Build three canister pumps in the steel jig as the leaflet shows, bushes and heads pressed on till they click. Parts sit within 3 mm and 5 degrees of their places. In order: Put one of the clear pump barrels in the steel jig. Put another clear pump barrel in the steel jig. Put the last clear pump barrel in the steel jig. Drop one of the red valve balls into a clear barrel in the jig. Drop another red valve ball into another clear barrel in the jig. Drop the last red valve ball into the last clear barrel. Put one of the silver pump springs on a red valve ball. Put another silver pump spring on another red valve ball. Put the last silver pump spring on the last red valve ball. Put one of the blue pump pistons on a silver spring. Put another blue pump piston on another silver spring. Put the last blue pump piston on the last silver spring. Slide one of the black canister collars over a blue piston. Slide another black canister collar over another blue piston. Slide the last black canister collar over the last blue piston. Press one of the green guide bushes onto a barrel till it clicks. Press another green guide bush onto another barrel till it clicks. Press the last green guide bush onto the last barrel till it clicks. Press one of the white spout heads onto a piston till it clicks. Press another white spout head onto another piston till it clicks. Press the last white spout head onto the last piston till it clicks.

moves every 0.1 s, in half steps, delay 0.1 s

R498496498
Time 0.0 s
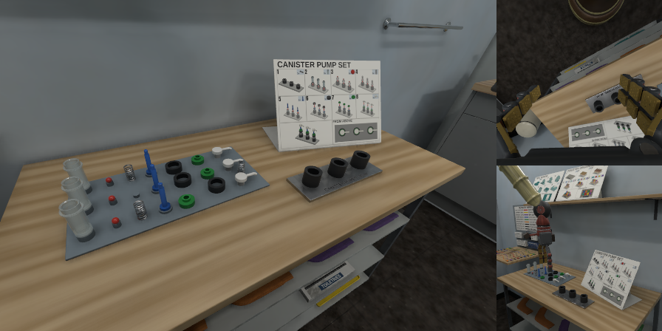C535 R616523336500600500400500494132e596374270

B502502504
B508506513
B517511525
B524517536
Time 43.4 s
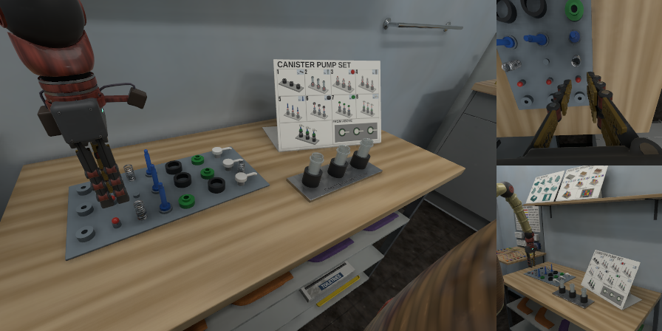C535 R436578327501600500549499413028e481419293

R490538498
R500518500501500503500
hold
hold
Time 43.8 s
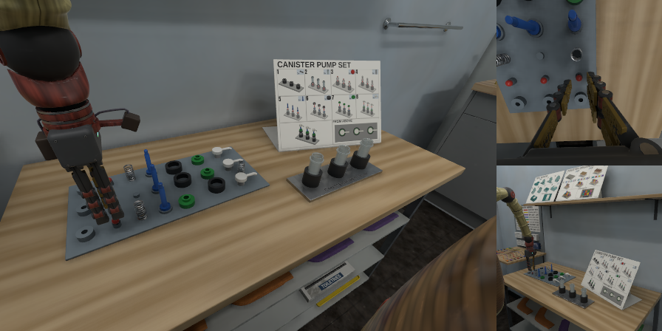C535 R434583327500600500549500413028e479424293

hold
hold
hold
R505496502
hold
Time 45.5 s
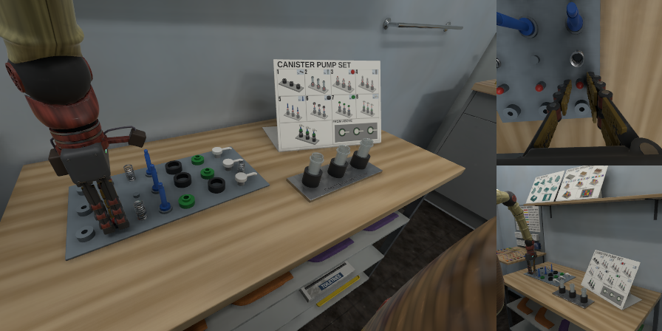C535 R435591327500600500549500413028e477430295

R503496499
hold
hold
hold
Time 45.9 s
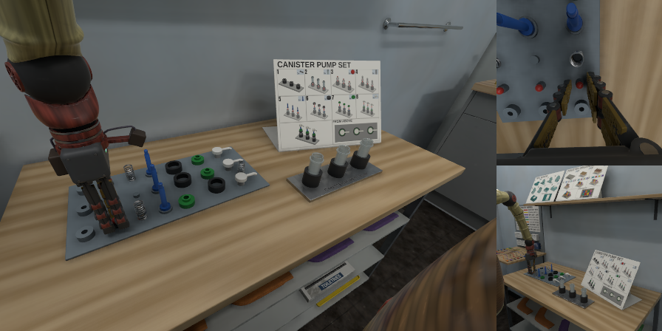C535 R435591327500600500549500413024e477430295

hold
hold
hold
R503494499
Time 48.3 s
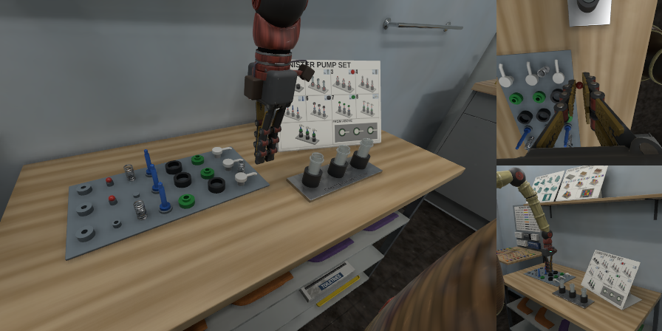C535 R515566358499600500549500413012e531402313

R606488538
R606488538
R602490536
R593490532
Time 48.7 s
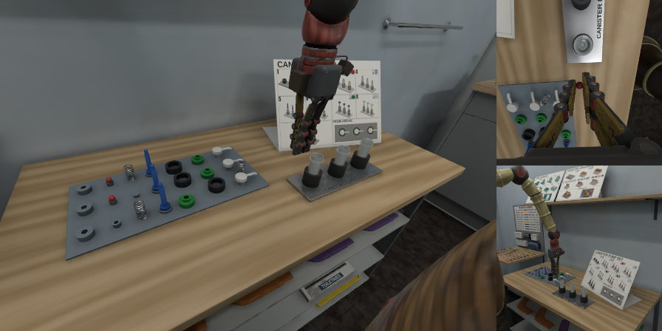C535 R539564367499600500549500413012e544402316

R568492523
R544494515
R519496506
hold
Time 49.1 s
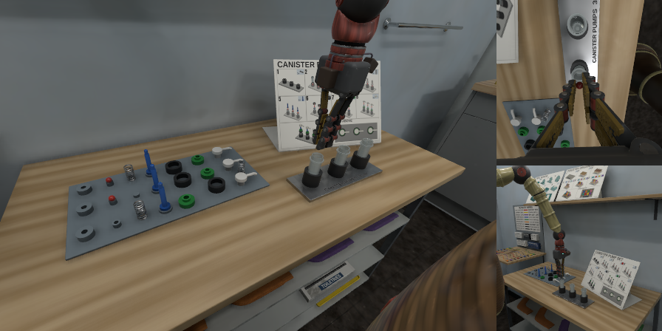C535 R547563370499600500549500413012e551402317

hold
hold
R501496498
R502496496
R500496496
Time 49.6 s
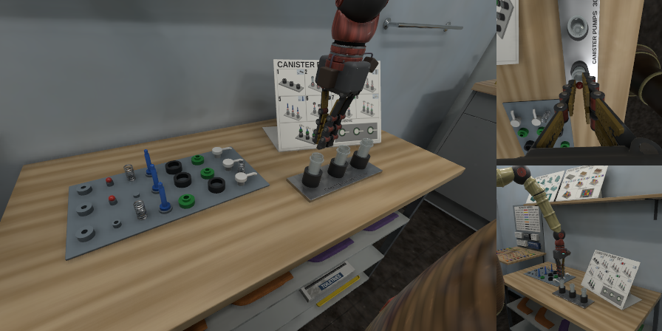C535 R547563370500600500549500413012e551402317

hold
hold
hold
R501510498
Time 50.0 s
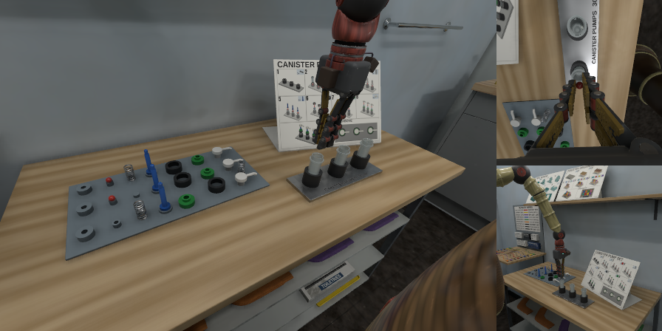C535 R547563369500600500549500413012e551402317

R501522498
R501530498
R500528500500500500516
R501516498
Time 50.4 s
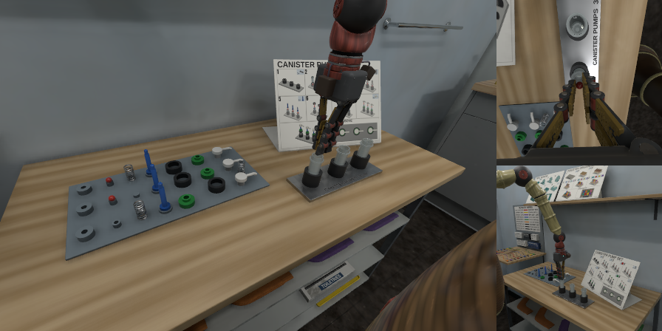C535 R547569370500600500549500413012e550407320

hold
hold
hold
hold
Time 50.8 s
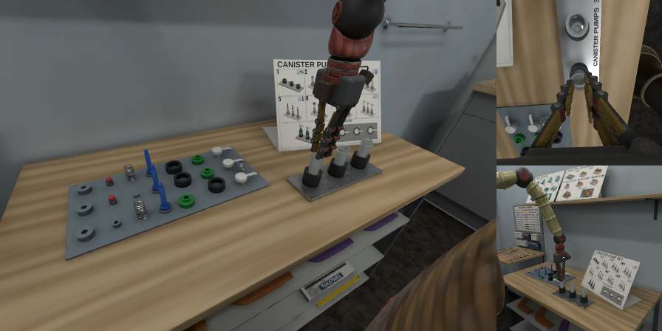C535 R547569370500600500549500413028e550407320

hold
hold
hold
hold
R495484496
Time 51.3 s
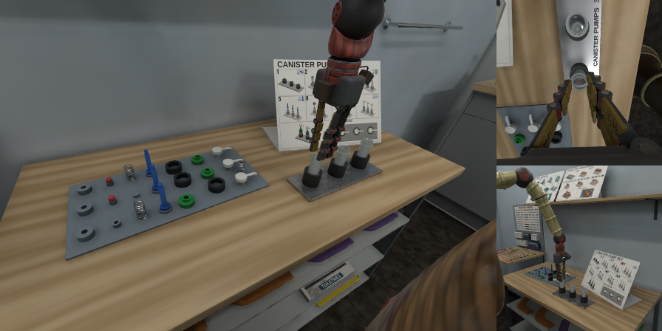C535 R547570370500600500549500413028e550407320

R485474494
R455478489
R423490482
R399498477
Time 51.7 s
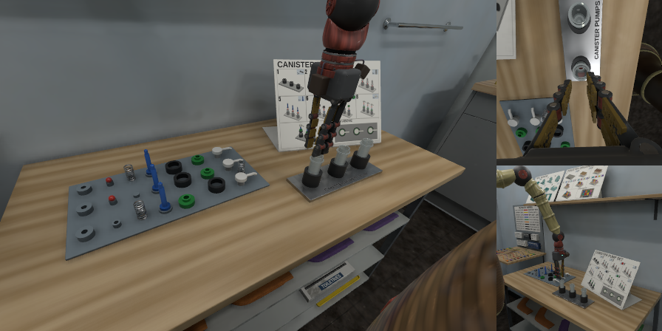C535 R538566368500600500549500413028e545404318

R390500476
R389502475
R389502475
R389502473501500503500
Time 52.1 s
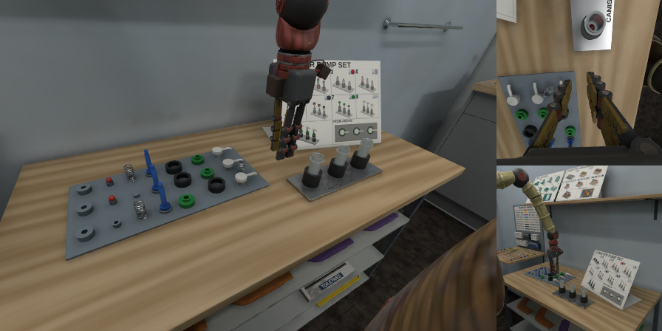C535 R512567362501600500549499413028e530405315

R391500474
R391500474
R390500476
R390502476
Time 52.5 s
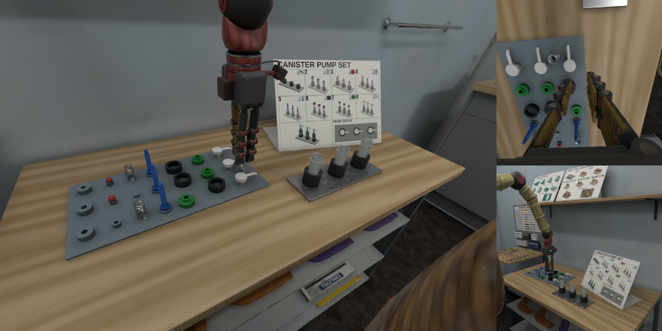C535 R492568357501600500549500413028e516407311

R390502476
R390500478
R392500477
R392500477
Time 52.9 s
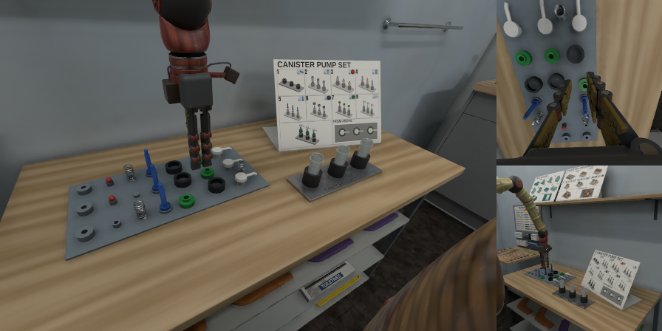C535 R468569352501600500549500413028e502411306

R393500475
R390500476
R391502474
R392504477
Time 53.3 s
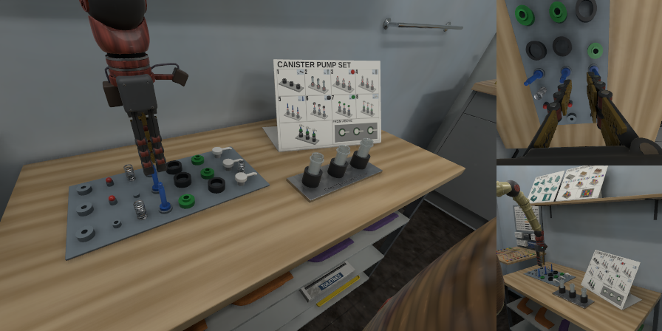C535 R442570346501600500549500413028e490416301

R399512477
R417534481
R443556486
R471556492
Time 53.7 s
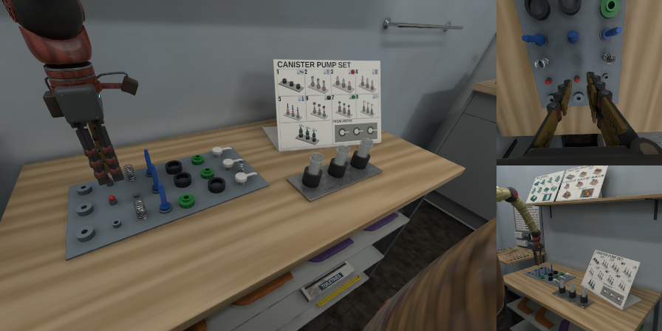C535 R425579343501600500549499413028e479428299

R492538499
R503516499
R504502500
hold
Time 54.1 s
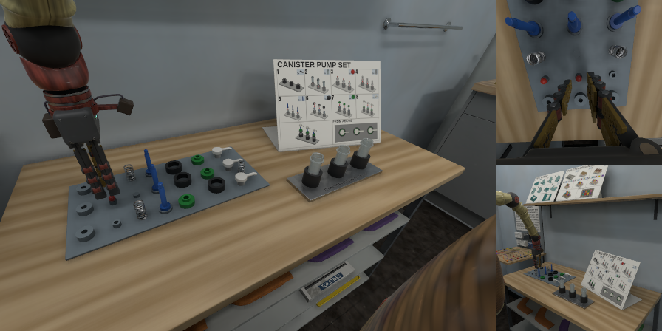C535 R425583343500600500549500413028e478432299

hold
hold
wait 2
R504496500
hold
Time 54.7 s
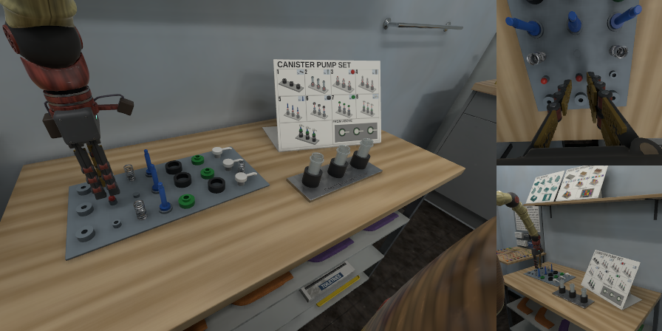C535 R425583343500600500549500413028e478432300

hold
hold
R503512499
R503526499
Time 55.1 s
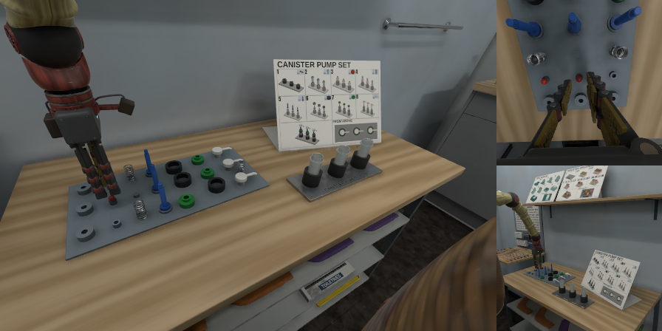C535 R425585343500600500549500413028e477433300

R504534500
R502530501
R503516499
hold
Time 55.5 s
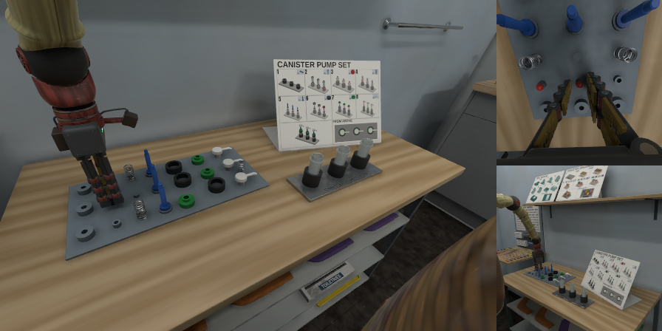C535 R425591343500600500549500413028e476439301

hold
R503496497500500500482
hold
hold
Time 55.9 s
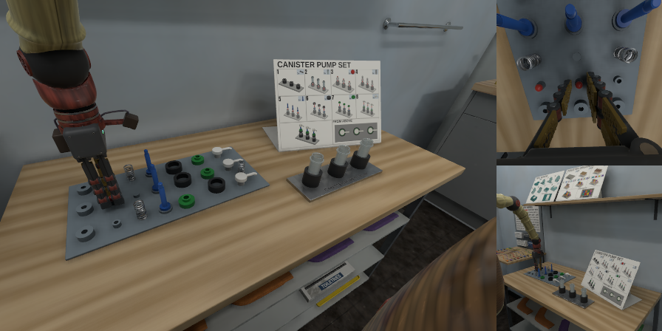C535 R425591343500600500549500413028e476439301

hold
hold
hold
hold
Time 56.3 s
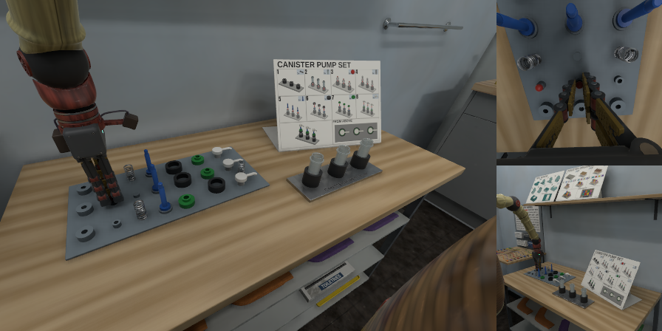C535 R425591343500600500549500413012e476439301

hold
R503494499
R503482499
R504462500
R516434503
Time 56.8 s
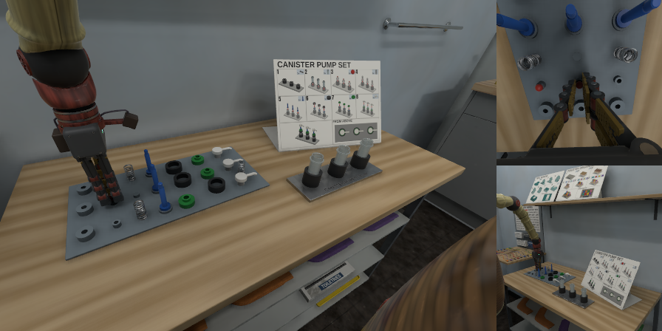C535 R425589343500600500549500413012e477436300

R534416506
R562418514
R587436521
R603462525
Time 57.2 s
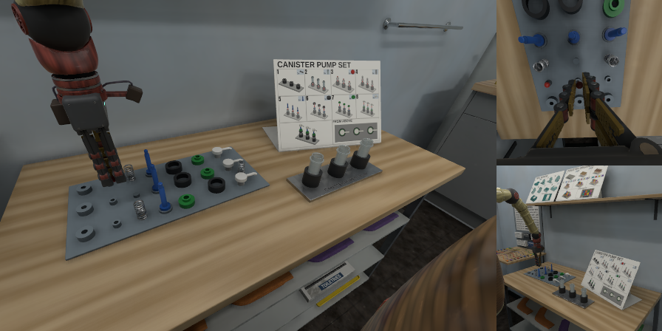C535 R436573346499600501549501413012e486421301

R611480527
R612490527
R612490527
R612490527
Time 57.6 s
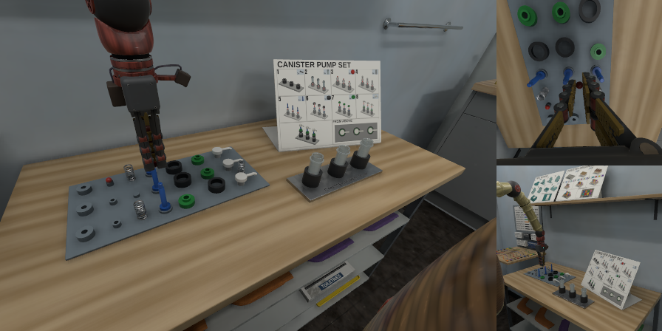C535 R456570352499600500549500413012e498414306

R613490525
R613490525
R612488527
R612490527
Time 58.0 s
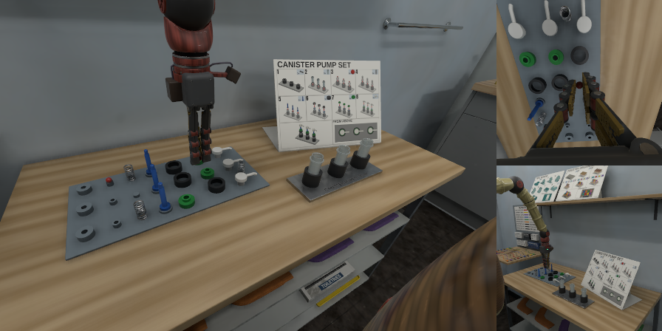C535 R482568359499600500549500413012e512409311

R612490527
R612490527
R612490527
R612490527
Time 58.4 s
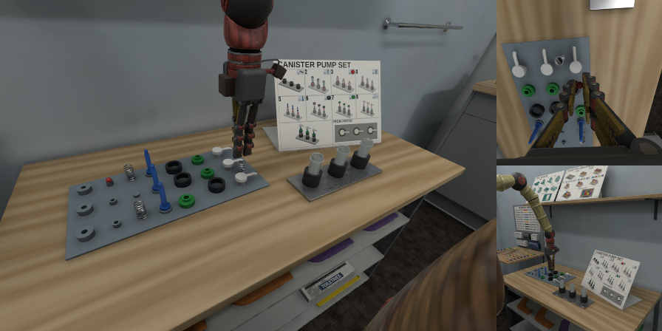C535 R503567364499600500549500413012e526407315

R612490527
R612490527
R612490527
R612490529
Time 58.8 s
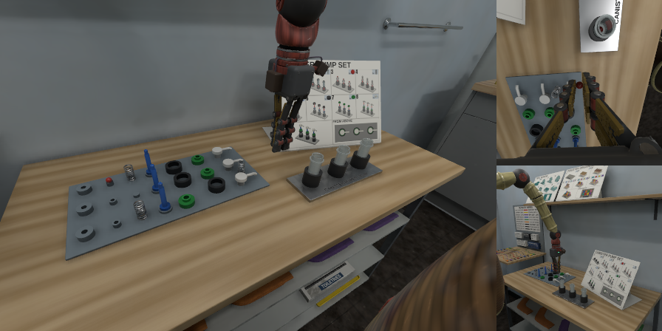C535 R526566370499600500549500413012e540405318

R612490529
R612490527
R611490527
R606490527
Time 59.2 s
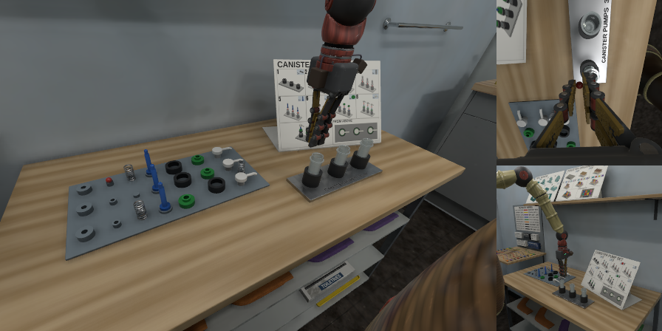C535 R552564377499600500549500413012e554406320

R599490524
R573492519
R545494511
R518494504
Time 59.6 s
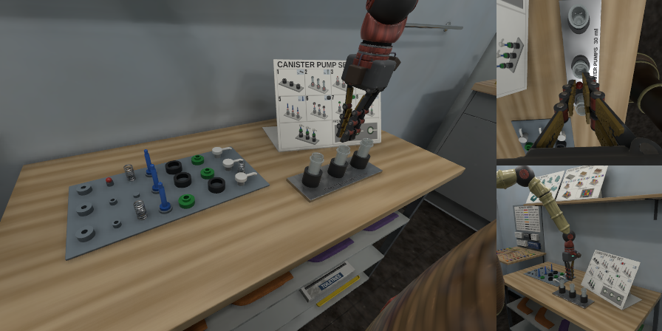C535 R567563381499600500549500413012e564407321

R504494500
hold
hold
hold
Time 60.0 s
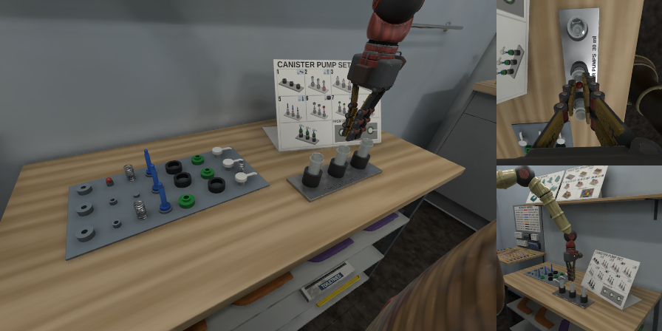C535 R569563382500600500549500413012e564407321

hold
R497496497
R495496496
hold
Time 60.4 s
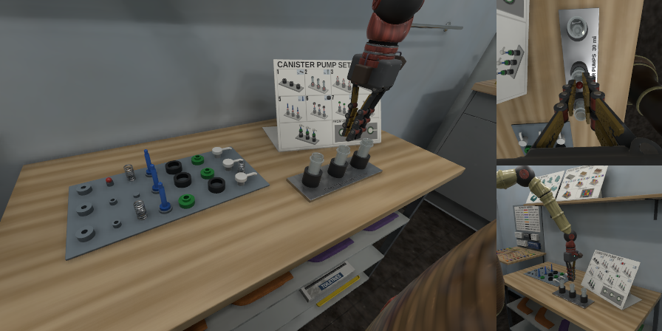C535 R569563382500600500549500413012e564407321

hold
hold
R498510499
R498524499
R499530497
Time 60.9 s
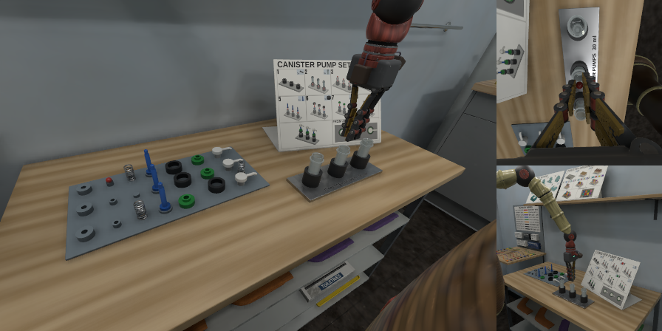C535 R569566382500600500549500413012e564409323

R499526497500500500516
R499514497
R499502497
R499494497503500499500
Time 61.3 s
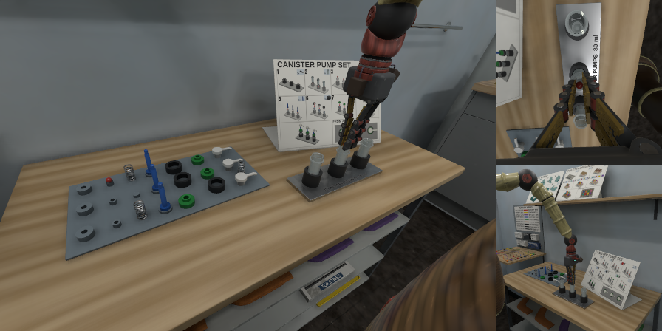C535 R569570382500600500549500413012e564412324

hold
hold
R498498499
hold
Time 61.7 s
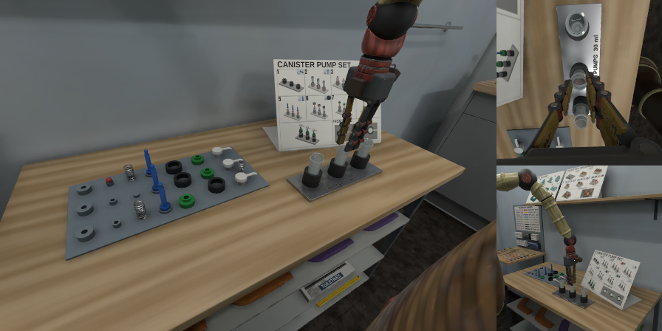C535 R569570382500600500549500413028e564412324

hold
hold
hold
R495484496
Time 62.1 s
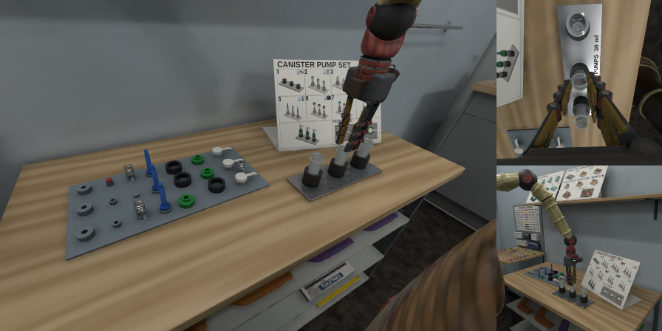C535 R569570382500600500549500413028e564412324

R485472494
R456476492
R425490487
R402498485
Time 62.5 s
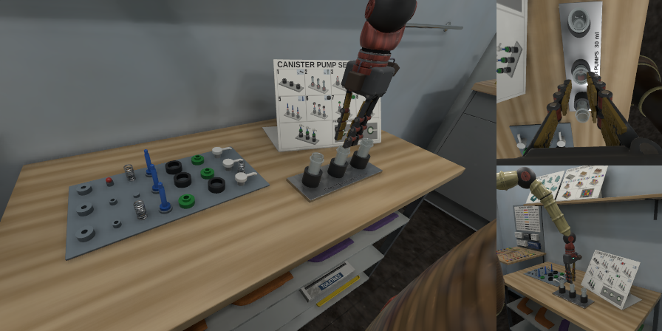C535 R560567381500600500549500413028e558409322

R393498484
R391500481
R391500481
R390500482
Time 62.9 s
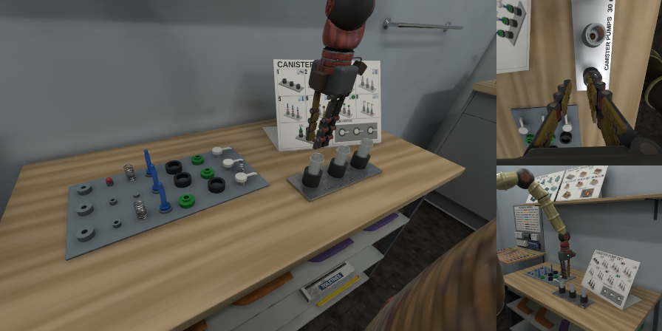C535 R540567378501600500549500413028e545408321

R392500483
R392500483
R392500483
R392500483
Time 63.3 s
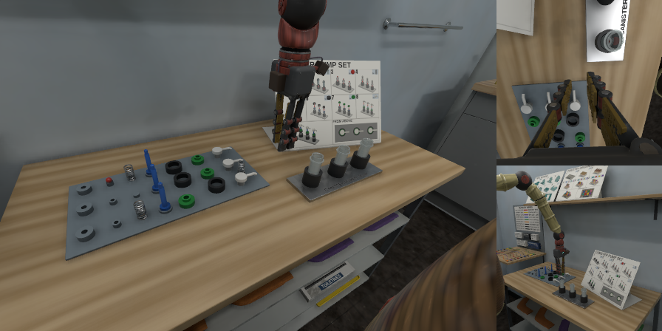C535 R517568374501600500549500413028e530409319

R392500483
R393500484
R393500484
R393500484
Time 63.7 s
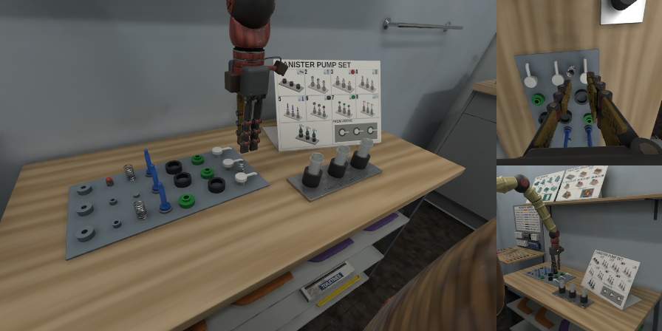C535 R491569370501600500549500413028e517412316

R393498484
R393500484
R393500484
R394500482
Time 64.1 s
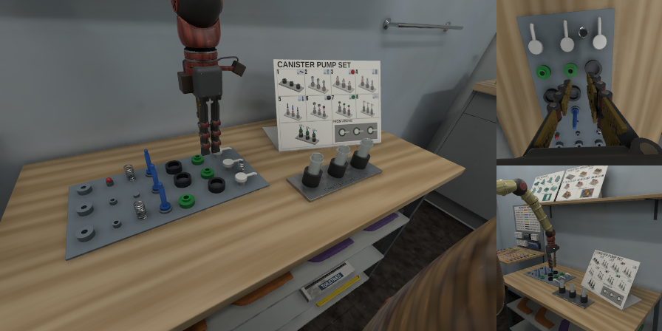C535 R468569367501600500549500413028e504416313

R393498484
R395498485
R395498485
R394500482
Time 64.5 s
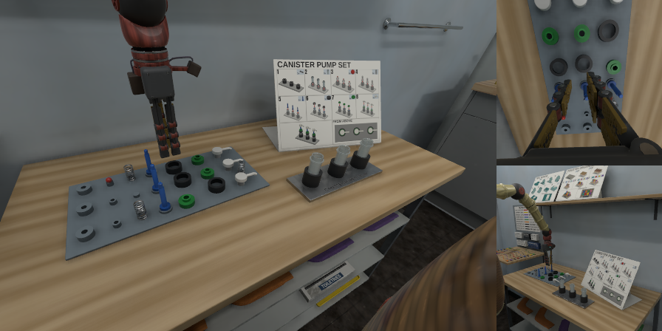C535 R445570364501600500549500413028e492422309

R393500484
R396506483
R402514485
R421536487
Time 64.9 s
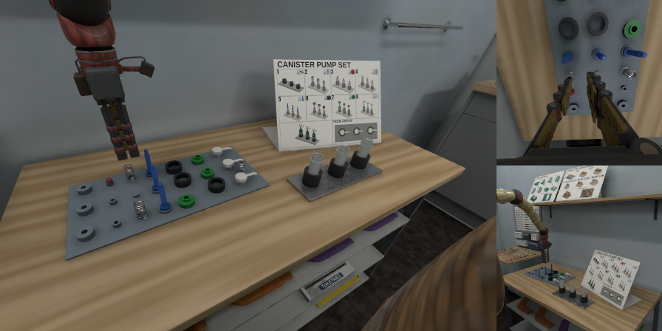C535 R425571360501600500549500413028e481432305

R445552491
R475554493
R494536499
R504516500
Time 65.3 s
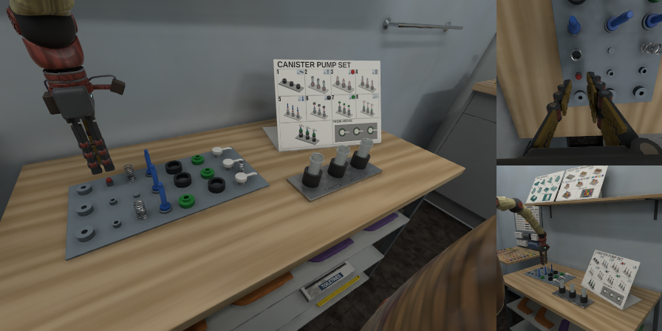C535 R415583359501600500549500413028e476444305

R505502498
hold
hold
hold
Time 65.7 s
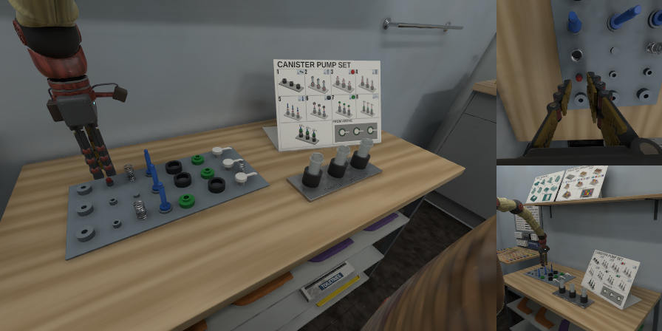C535 R415584359500600500549500413028e476445305

hold
R504494500
R506494501
hold
hold
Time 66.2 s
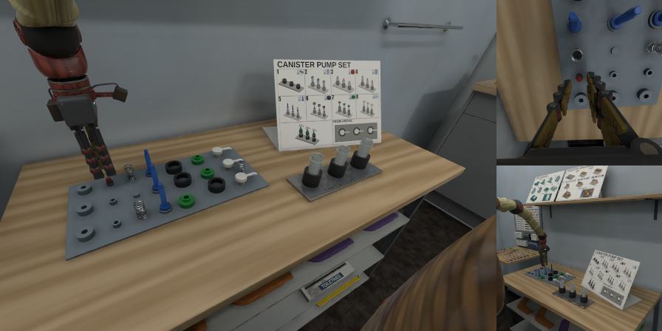C535 R415583359500600500549500413028e476445306

hold
R503510497
R503524499
R503534497
